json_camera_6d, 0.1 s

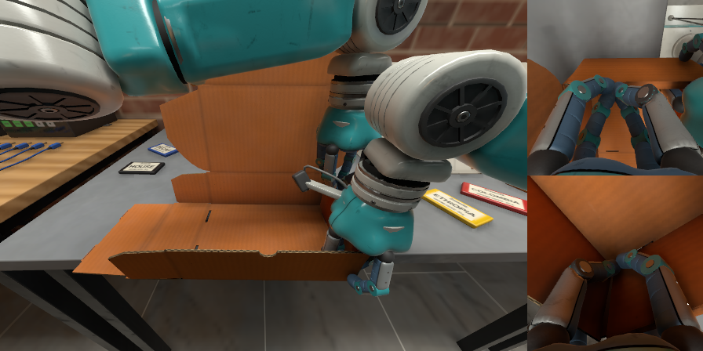R 116 126 249, -4 85 53, 99 -4 14, 9, tips 0 -2 120, 11 0 124, 0 20 120, -20 0 120. L 122 14 295, 7 83 55, 69 35 -63, 0, tips 0 4 123, 9 0 123, 0 -7 125, -8 0 124. Base. Head 0 33. Camera 1045, 0 -84 -54
{"right": {"position": [0.116, 0.126, 0.249], "rotation": [-0.144, -0.528, 0.837, 0.989, -0.042, 0.143], "gripper": 0.009, "thumb": [0.000, -0.002, 0.120], "index": [0.011, 0.000, 0.124], "middle": [0.000, 0.020, 0.120], "ring": [-0.020, 0.000, 0.120]}, "left": {"position": [0.122, 0.014, 0.295], "rotation": [0.719, -0.421, 0.553, 0.691, 0.355, -0.630], "gripper": 0.000, "thumb": [0.000, 0.004, 0.123], "index": [0.009, 0.000, 0.123], "middle": [0.000, -0.007, 0.125], "ring": [-0.008, 0.000, 0.124]}, "base": [0.000, 0.000, 0.000], "head": [0.001, 0.574]}

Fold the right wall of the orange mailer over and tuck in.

{"right": {"position": [0.116, 0.125, 0.252], "rotation": [-0.142, -0.529, 0.837, 0.989, -0.040, 0.143], "gripper": 0.038, "thumb": [0.000, -0.022, 0.122], "index": [0.030, 0.000, 0.123], "middle": [0.000, 0.037, 0.122], "ring": [-0.038, 0.000, 0.122]}, "left": {"position": [0.121, 0.025, 0.302], "rotation": [0.719, -0.410, 0.562, 0.693, 0.354, -0.628], "gripper": 0.000, "thumb": [0.000, -0.002, 0.120], "index": [-0.002, 0.000, 0.118], "middle": [0.000, 0.006, 0.118], "ring": [0.004, 0.000, 0.118]}, "base": [0.000, 0.000, 0.000], "head": [-0.001, 0.574]}
